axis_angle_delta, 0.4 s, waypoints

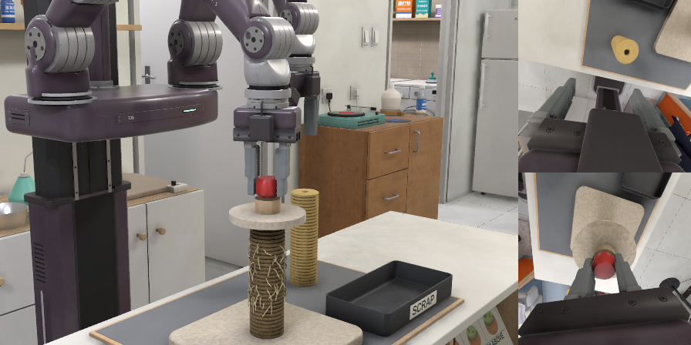R 554 -184 273, 0 0 -100, 92 39 0, 35. L 393 129 308, 0 0 -100, 0 -100 0, 94. Base. Camera 1158 -997 508, -59 78 -20, 79 61 0

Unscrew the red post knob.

right position: -0.1 0.0 0.0; rotation: 0.00 0.00 1.00 52.6; gripper: 2.5
left position: 0.0 0.0 0.0; rotation: 0.95 0.33 0.02 0.1
base: 0.0 0.0 0.0
